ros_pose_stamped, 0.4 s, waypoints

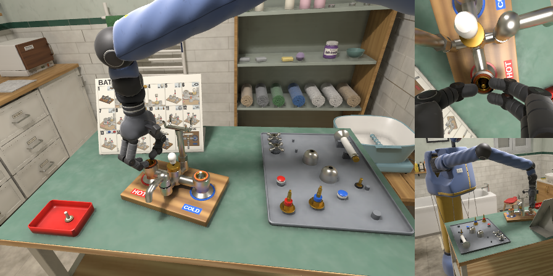R 866 107 91, 1 0 -100, -47 88 -1, 18, tips 0 -23 159, 15 18 160, -15 17 160. Base. Camera 227 148 552, 78 -31 -54, -40 -92 -6
pose: {position: {x: 0.8658, y: 0.1071, z: 0.0912}, orientation: {x: -0.243, y: 0.970, z: -0.002, w: 0.005}}
gripper: {position: 0.0175}
thumb: {thumb_x: 0.0000, thumb_y: -0.0225, thumb_z: 0.1585}
index: {index_x: 0.0152, index_y: 0.0179, index_z: 0.1598}
middle: {middle_x: -0.0152, middle_y: 0.0171, middle_z: 0.1596}
base: {forward: 0.0000, left: 0.0000, turn_left: 0.000}

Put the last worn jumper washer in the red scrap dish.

pose: {position: {x: 0.8624, y: 0.1086, z: 0.1201}, orientation: {x: -0.243, y: 0.970, z: -0.002, w: 0.005}}
gripper: {position: 0.0157}
thumb: {thumb_x: 0.0000, thumb_y: -0.0200, thumb_z: 0.1586}
index: {index_x: 0.0152, index_y: 0.0182, index_z: 0.1598}
middle: {middle_x: -0.0152, middle_y: 0.0176, middle_z: 0.1596}
base: {forward: 0.0001, left: 0.0001, turn_left: 0.000}
